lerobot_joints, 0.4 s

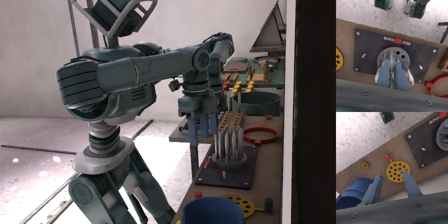R joints 121 59 -108 121 -73 89 -102, 374 -232 200, 1 0 -100, 30 95 0, 44. L joints 100 15 -96 106 -81 84 -90, 368 -11 138, 0 0 -100, 0 100 0, 11. Torso joints 405. Base. Camera 585 -1039 540, -33 90 -30, 94 32 -8
{"right_j1.pos": 120.7, "right_j2.pos": 58.5, "right_j3.pos": -108.1, "right_j4.pos": 121.4, "right_j5.pos": -72.7, "right_j6.pos": 88.9, "right_j7.pos": -102.5, "right_grip.pos": 40, "left_j1.pos": 100.3, "left_j2.pos": 14.6, "left_j3.pos": -95.8, "left_j4.pos": 106.0, "left_j5.pos": -81.2, "left_j6.pos": 84.3, "left_j7.pos": -89.7, "left_grip.pos": 10, "t1.pos": 405.0, "forward.pos": 0.0, "left.pos": 0.0, "turn_left.pos": 0.0}

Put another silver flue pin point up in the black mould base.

{"right_j1.pos": 120.7, "right_j2.pos": 58.5, "right_j3.pos": -108.1, "right_j4.pos": 121.4, "right_j5.pos": -72.7, "right_j6.pos": 88.9, "right_j7.pos": -102.5, "right_grip.pos": 40, "left_j1.pos": 99.4, "left_j2.pos": 14.3, "left_j3.pos": -96.7, "left_j4.pos": 105.9, "left_j5.pos": -82.3, "left_j6.pos": 83.7, "left_j7.pos": -89.6, "left_grip.pos": 0, "t1.pos": 405.0, "forward.pos": 0.0, "left.pos": 0.0, "turn_left.pos": 0.0}
